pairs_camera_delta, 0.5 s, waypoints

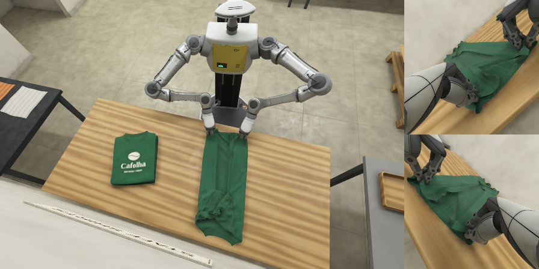R 64 -18 1341, 7 56 83, 14 82 -56, 0, tips 17 39 135, 26 54 136, 10 57 136, -11 52 132. L 259 7 1316, 0 55 84, 44 -76 49, 0, tips 17 -43 135, 25 -54 136, 7 -52 136, -11 -51 131. Base. Camera 1220, -6 -45 -89

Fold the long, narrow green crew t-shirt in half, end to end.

R: position x=-1 y=-4 z=-2 rotation rx=+0.1 ry=+0.0 rz=+0.0 grip=+42 thumb thumb_x=-3 thumb_y=-20 thumb_z=-1 index index_x=-1 index_y=+29 index_z=+0 middle middle_x=-3 middle_y=+25 middle_z=+0 ring ring_x=+0 ring_y=+30 ring_z=+0 | L: position x=+0 y=-3 z=-3 rotation rx=+0.1 ry=+0.0 rz=+0.0 grip=+40 thumb thumb_x=-4 thumb_y=+24 thumb_z=-1 index index_x=+1 index_y=-26 index_z=+0 middle middle_x=-1 middle_y=-25 middle_z=-1 ring ring_x=+0 ring_y=-27 ring_z=+0 | base forward=+0 left=+0 turn_left=+0.0
